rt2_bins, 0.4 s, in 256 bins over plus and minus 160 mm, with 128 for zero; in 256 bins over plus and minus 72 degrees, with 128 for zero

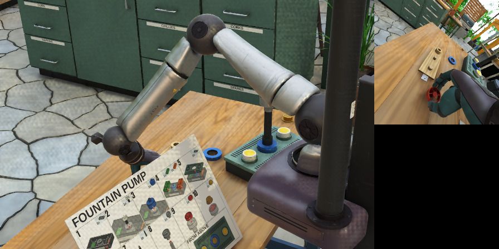R 549 104 44, 0 -1 -100, 17 -99 1, 34, tips 15 21 124, 24 70 125, 7 71 125, -10 40 61, -21 40 55. Base. Camera -495 982 1017, 61 -61 -50, -73 -68 -4

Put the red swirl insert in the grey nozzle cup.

0 128 128 132 128 128 128 203 128 128 128 128 128 128 128 128 128 128 129 126 128 129 126 128 128 128
